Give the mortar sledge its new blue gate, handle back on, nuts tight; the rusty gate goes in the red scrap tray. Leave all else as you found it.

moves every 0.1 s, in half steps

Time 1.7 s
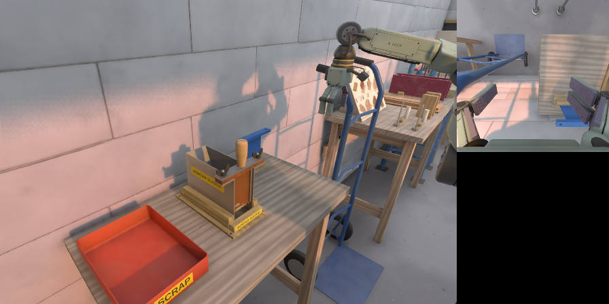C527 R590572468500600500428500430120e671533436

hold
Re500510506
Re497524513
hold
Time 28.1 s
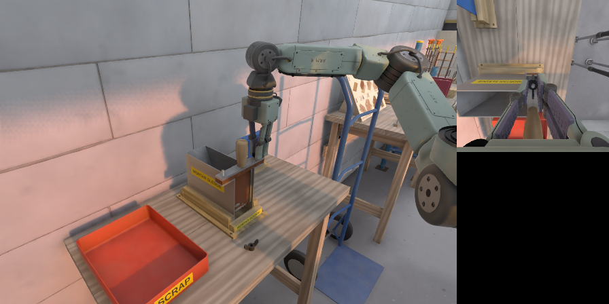C527 R518582411500600500570500429015e607530421

hold
hold
R500500500500490500500
R498500500500472500500
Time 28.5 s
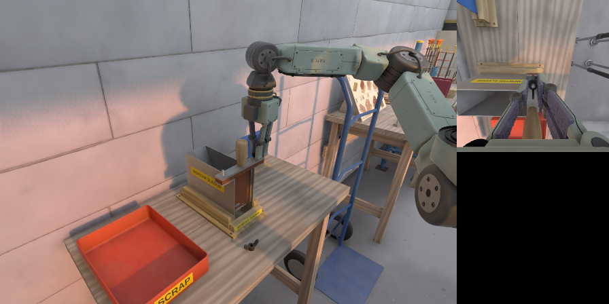C527 R518582411500600500573500432015e607530421

R498500500500444500500
R498500500500418500500
R500500500500402500500
R500500500500396500500e490546519
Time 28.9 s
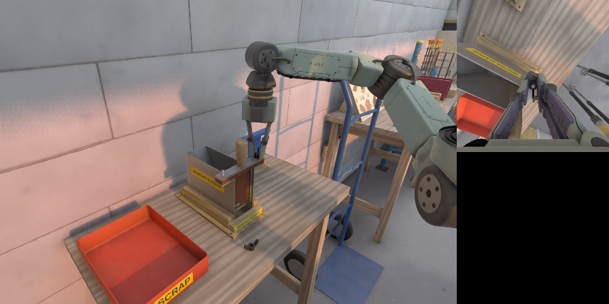C527 R517582411500600500599500484015e606536424

R500500500500396500500
R500500500500396500500e492528510
R500500500500398500500e500506502
R500500500500396500500
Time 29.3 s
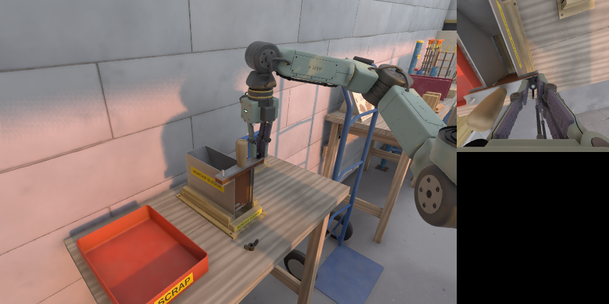C527 R517582411500600500584500555015e604542426

R500500500500418500500e500500500
R500500500500458500500
R500500500500488500500
hold
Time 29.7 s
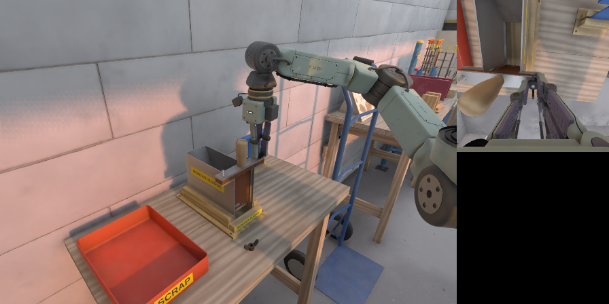C527 R517582411500600500565500576015e604542426

hold
R500500500500500500515
hold
hold
hold
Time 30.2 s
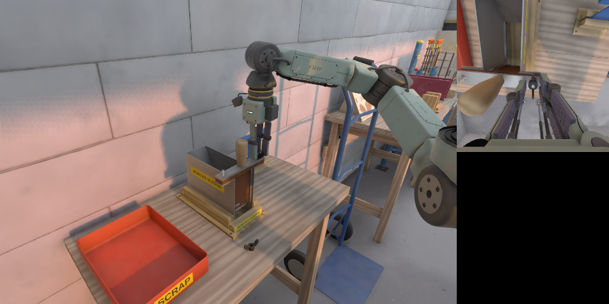C527 R517582411500600500565500576028e604542426

hold
hold
R514500499500500500514
R538500495
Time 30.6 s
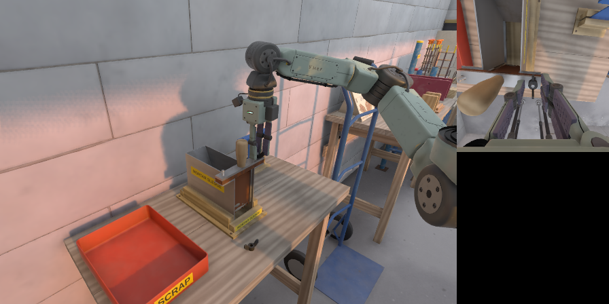C527 R518582411500600500565500576030e605542426

R551500500
R551500516
R535500535e542500494
R516500550e526482489
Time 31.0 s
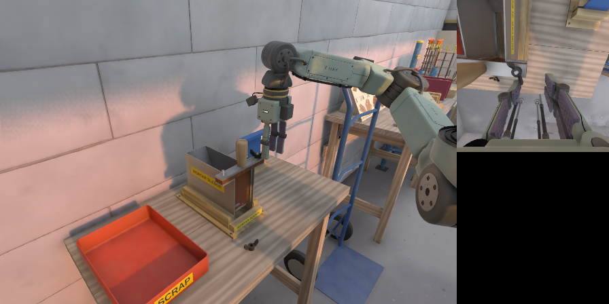C527 R528582414499600500565500576044e615543425

R493500553e502476491
R470498546e475486500
R453498528e456492505
R446500505
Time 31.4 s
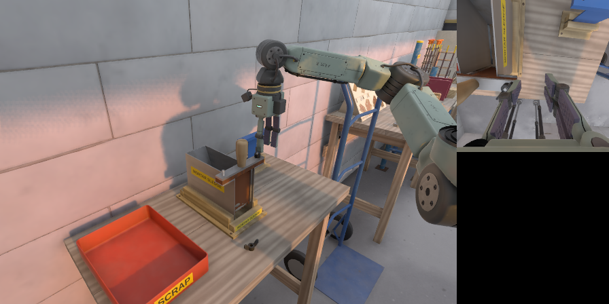C527 R523582423500600500565500576044e611540425

R452500481
R468500461
R490500451
R512500448
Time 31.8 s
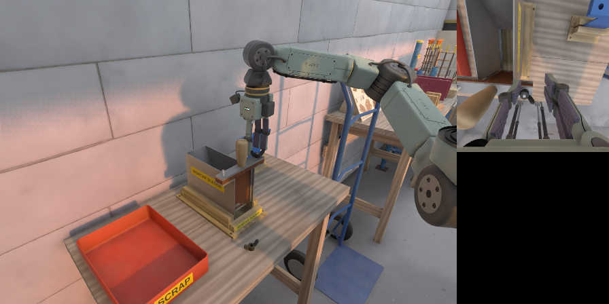C527 R516582416500600500565500576044e604538425

R533498459
R550498475
R551500500
R547500523
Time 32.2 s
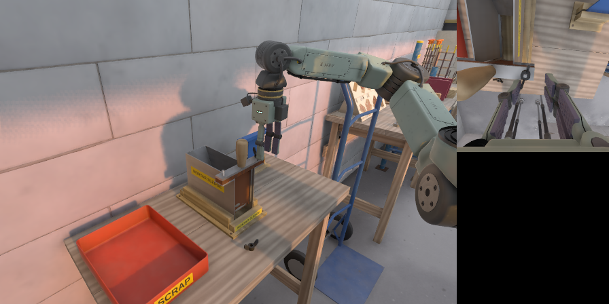C527 R525582411500600501565500576044e613538423

R528500540
R509500551
R484500551
R462500540
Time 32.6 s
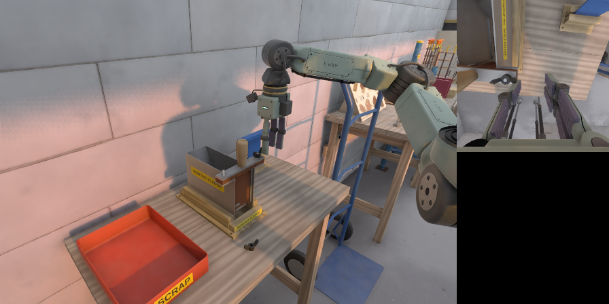C527 R527582420500600500565500576044e615540424

R449500521
R446500497
R458500473
R474500455
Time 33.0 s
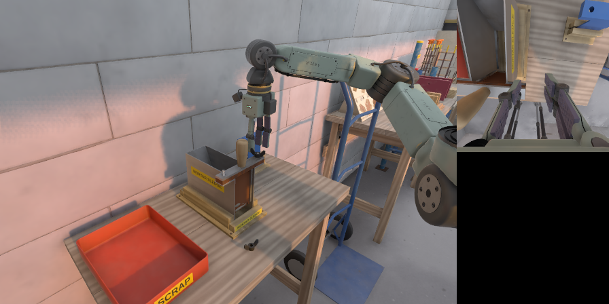C527 R517582421500600500565500576043e605538425

R498498449
R521498450
R542500463
R553500483
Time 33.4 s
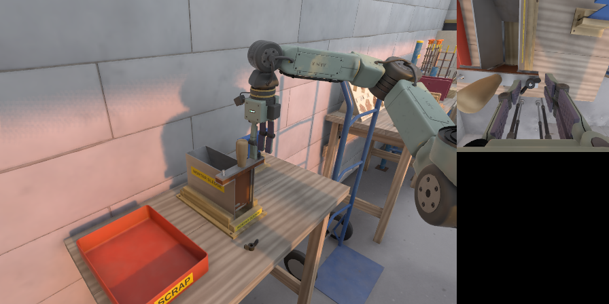C527 R520581411500600501565499576044e608537424

R550500510
R541498531
R522500546e521518503
R499500554
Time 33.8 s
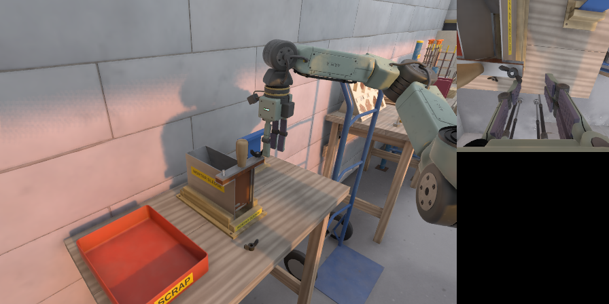C527 R528581416500600500565500576044e616539423

R475500547
R456500531
R447500511
R450500488
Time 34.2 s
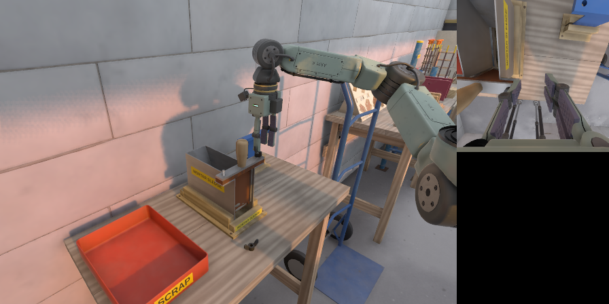C527 R521581423500600500565500576044e609540425

R463498466
R482498451
R507500447
R530500455
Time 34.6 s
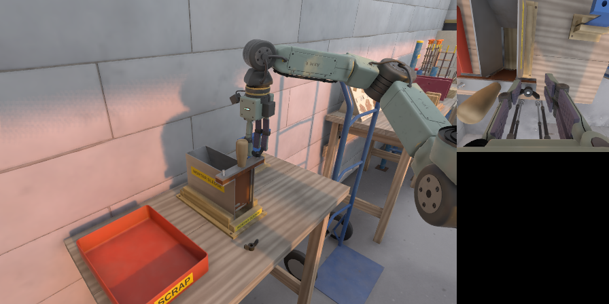C527 R517581414500600501565499576044e605538424

R545500473
R554498493
R547498517
R534500539
